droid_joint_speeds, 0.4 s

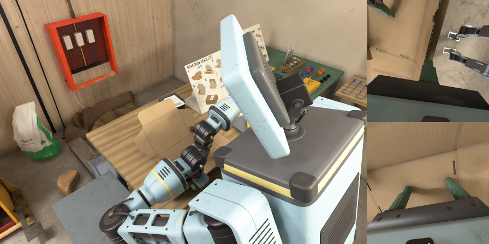R joints 103 24 -107 108 -113 73 -90, 441 -71 866, 20 0 -98, -1 -100 0, 90. L joints 78 32 -78 133 -119 96 4, 316 74 914, 9 -14 -99, -100 0 -10, 0. Torso joints 465. Base. Camera -103 518 1760, 57 -52 -64, -69 -73 -1

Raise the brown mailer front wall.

[0.00, 0.00, 0.00, 0.01, 0.00, 0.00, 0.01, 0.18, 0.08, -0.05, 0.12, -0.54, 0.33, -0.09, -0.45, 1.00, 0.000, 0.000, 0.000, 0.000]
